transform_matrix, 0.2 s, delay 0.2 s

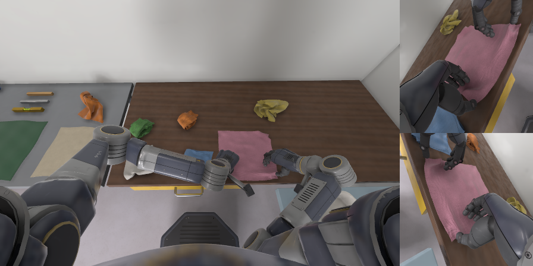R 339 -298 826, 3 0 -100, 77 64 2, 40, tips 15 19 124, 21 75 125, 4 75 125, -12 75 122, -28 77 109. L 338 -116 826, 3 0 -100, -83 55 -2, 41, tips 15 -19 124, 21 -74 125, 4 -74 125, -12 -75 122, -28 -77 109. Base. Head 0 57. Camera 102 -1 1470, 54 0 -84, 0 -100 0
right matrix: -0.643 0.765 0.026 0.339 0.765 0.643 -0.005 -0.298 -0.021 0.017 -1.000 0.826; gripper: 0.040; thumb: 0.015 0.019 0.124; index: 0.021 0.075 0.125; middle: 0.004 0.075 0.125; ring: -0.012 0.075 0.122; little: -0.028 0.077 0.109
left matrix: -0.553 -0.832 0.031 0.338 -0.833 0.554 0.004 -0.116 -0.020 -0.024 -1.000 0.826; gripper: 0.041; thumb: 0.015 -0.019 0.124; index: 0.021 -0.074 0.125; middle: 0.004 -0.074 0.125; ring: -0.012 -0.075 0.122; little: -0.028 -0.077 0.109
base: 0.000 0.000 0.000
head: -0.001 1.001

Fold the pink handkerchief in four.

right matrix: -0.579 0.815 0.033 0.340 0.815 0.579 -0.006 -0.298 -0.024 0.023 -0.999 0.842; thumb: 0.015 0.019 0.125
left matrix: -0.518 -0.855 0.029 0.339 -0.855 0.518 0.006 -0.116 -0.020 -0.022 -1.000 0.843; thumb: 0.015 -0.018 0.124; index: 0.021 -0.075 0.125; ring: -0.012 -0.074 0.121; little: -0.027 -0.077 0.110
